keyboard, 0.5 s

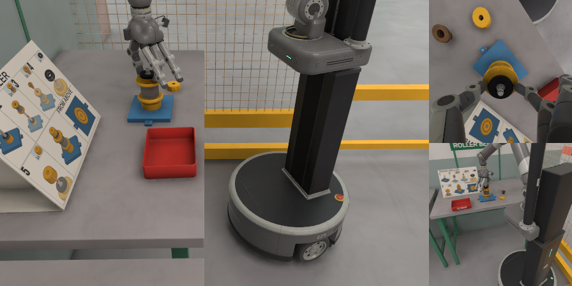R -210 488 1054, 0 100 0, 73 0 -68, 58, tips 0 -41 175, 30 118 162, 0 40 178, -30 119 162. Camera 1490, 1 59 81, 100 -1 0

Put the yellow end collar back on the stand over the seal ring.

> d4 r40 w11 q2 z8 thumb 0 -3 0 index 0 1 -2 middle 0 4 0 ring 0 1 -1
